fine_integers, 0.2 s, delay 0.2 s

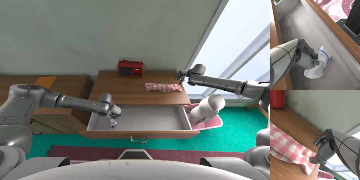R 721 -398 941, 0 5 -100, 100 3 0, 50, tips 13 18 134, 25 84 135, 7 84 135, -11 85 131. L 433 180 802, -6 42 -91, -2 91 42, 0, tips 17 -40 134, 26 -53 136, 9 -54 135, -11 -51 132. Base. Head 0 50. Camera 133 -1 1530, 63 0 -77, 0 -100 0
72125,-39773,94132,-21589,-22347,-581,5005,1315,1762,13422,2472,8364,13529,650,8411,13513,-1141,8467,13134,43332,18043,80208,527,-30160,-6631,0,1683,-4010,13404,2585,-5346,13553,882,-5425,13509,-1122,-5108,13153,0,0,0,2,8799

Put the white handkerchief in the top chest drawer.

72136,-39771,94156,-21584,-22347,-587,4972,1325,1751,13423,2470,8327,13573,640,8327,13542,-1140,8383,13205,43338,13847,76668,509,-29523,-9242,0,2182,-8005,11305,1815,-3024,12310,520,-4120,12803,-1122,-5097,13149,-22,0,0,5,8795
